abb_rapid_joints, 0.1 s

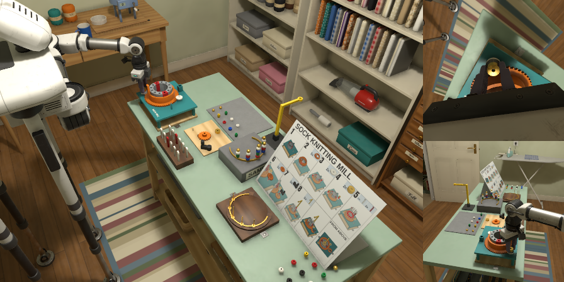R joints -92 109 85 121 71 84 -164, 592 197 103, 0 0 -100, 71 71 0, 23. Torso joints 547. Base. Camera 179 -1167 1083, 36 62 -69, 86 -50 0
MoveAbsJ [-92.4,109.3,84.8,121.0,70.6,84.4,-163.6], vmax, fine, tool0;
g_MoveTo 23.4;
Set_torso [547.4];
Set_base [0.0,0.0,0.0];

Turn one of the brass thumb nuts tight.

MoveAbsJ [-92.2,108.1,84.3,121.0,71.4,85.4,-154.0], vmax, fine, tool0;
g_MoveTo 15.4;
